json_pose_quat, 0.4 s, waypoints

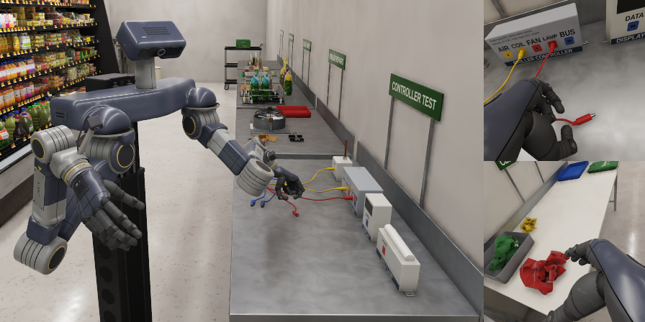R 383 -446 317, 58 52 -63, 59 -80 -11, 96, tips 15 -12 123, 21 106 124, 4 106 125, -13 107 122, -28 104 102. L 339 411 47, 27 -24 -93, -67 -74 -1, 10, tips 17 -29 106, 18 -65 107, 7 -43 74, -10 -41 66, -22 -39 60. Base. Camera 982 -1080 706, -47 83 -30, 87 50 1
{"right": {"position": [0.383, -0.446, 0.317], "rotation": [0.180, -0.863, -0.262, -0.392], "gripper": 0.096, "thumb": [0.015, -0.012, 0.123], "index": [0.021, 0.106, 0.124], "middle": [0.004, 0.106, 0.125], "ring": [-0.013, 0.107, 0.122], "little": [-0.028, 0.104, 0.102]}, "left": {"position": [0.339, 0.411, 0.047], "rotation": [0.063, 0.917, -0.355, 0.169], "gripper": 0.010, "thumb": [0.017, -0.029, 0.106], "index": [0.018, -0.065, 0.107], "middle": [0.007, -0.043, 0.074], "ring": [-0.010, -0.041, 0.066], "little": [-0.022, -0.039, 0.060]}, "base": [0.000, 0.000, 0.000]}

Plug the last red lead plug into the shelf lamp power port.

{"right": {"rotation": [0.179, -0.863, -0.262, -0.393]}, "left": {"position": [0.361, 0.403, -0.004], "rotation": [0.067, 0.918, -0.354, 0.168], "middle": [0.007, -0.044, 0.073], "little": [-0.021, -0.039, 0.060]}}
